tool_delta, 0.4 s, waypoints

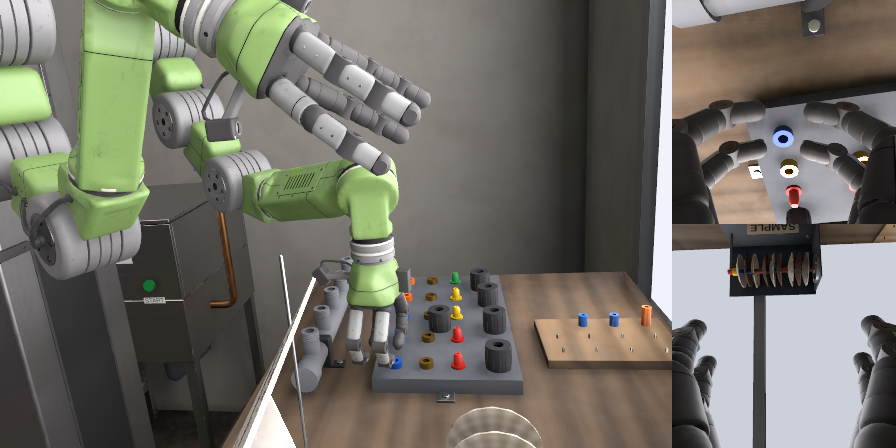R 43 41 432, 80 57 -17, 20 0 98, 126, tips 18 -74 147, 18 74 147, -18 74 147, -18 -74 147. L 26 395 716, 0 100 0, 36 0 93, 28, tips 18 22 131, 18 -22 130, -18 -22 130, -18 22 130. Base. Camera 409, -3 26 97, 99 10 0

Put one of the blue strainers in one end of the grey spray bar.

R500500500i500500500m500500500 L501499517500500500488t500495500i500508500m500508500r500492500
